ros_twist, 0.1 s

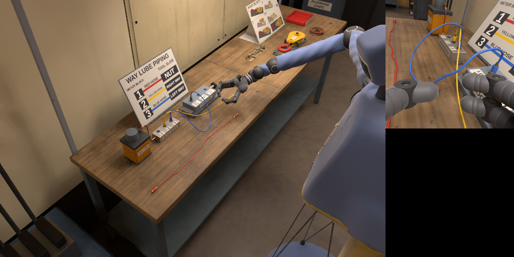R 825 -253 126, 42 84 -34, 91 -40 14, 27, tips 0 -25 159, 15 24 160, -15 25 160. Base. Camera 3 1018 1294, 46 -57 -68, -79 -61 -2

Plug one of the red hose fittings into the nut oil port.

twist: {linear: {x: -0.084, y: -0.031, z: -0.009}, angular: {x: -0.56, y: 0.01, z: 0.83}}
gripper: {position: 0.027}
thumb: {thumb_x: 0.000, thumb_y: 0.000, thumb_z: 0.000}
index: {index_x: 0.000, index_y: 0.000, index_z: 0.000}
middle: {middle_x: 0.000, middle_y: 0.000, middle_z: 0.000}
cmd_vel: {linear: {x: 0.000, y: 0.000}, angular: {z: 0.00}}
